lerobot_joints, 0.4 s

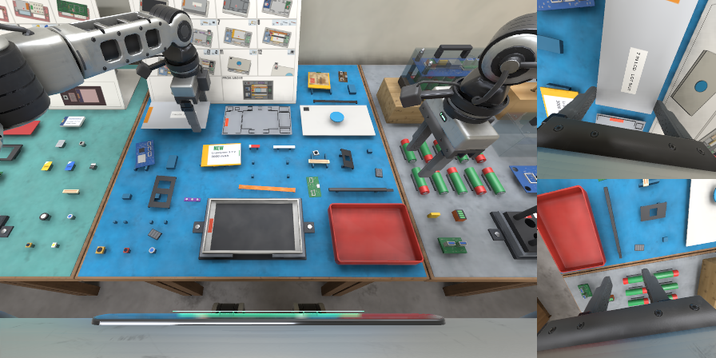R joints 95 68 -105 117 -93 79 -44, 382 -290 111, 0 1 -100, 100 5 0, 52. L joints 79 20 -94 49 87 -77 -60, 585 181 40, 1 0 -100, 100 -1 1, 99. Torso joints 417. Base. Head 0 58. Camera 109 0 473, 53 0 -85, 0 -100 0
{"right_j1.pos": 94.6, "right_j2.pos": 67.9, "right_j3.pos": -105.2, "right_j4.pos": 116.6, "right_j5.pos": -93.3, "right_j6.pos": 79.1, "right_j7.pos": -44.0, "right_grip.pos": 48, "left_j1.pos": 79.0, "left_j2.pos": 20.0, "left_j3.pos": -94.0, "left_j4.pos": 49.4, "left_j5.pos": 87.2, "left_j6.pos": -77.0, "left_j7.pos": -60.2, "left_grip.pos": 90, "t1.pos": 416.9, "forward.pos": 0.0, "left.pos": 0.0, "turn_left.pos": 0.0, "pan.pos": 0.0, "tilt.pos": 58.1}

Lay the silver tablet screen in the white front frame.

{"right_j1.pos": 94.7, "right_j2.pos": 68.0, "right_j3.pos": -105.1, "right_j4.pos": 116.7, "right_j5.pos": -93.1, "right_j6.pos": 79.3, "right_j7.pos": -44.0, "right_grip.pos": 48, "left_j1.pos": 82.6, "left_j2.pos": 26.9, "left_j3.pos": -97.8, "left_j4.pos": 78.6, "left_j5.pos": 85.5, "left_j6.pos": -77.6, "left_j7.pos": -37.7, "left_grip.pos": 86, "t1.pos": 415.3, "forward.pos": 0.0, "left.pos": 0.0, "turn_left.pos": 0.0, "pan.pos": 0.0, "tilt.pos": 57.9}
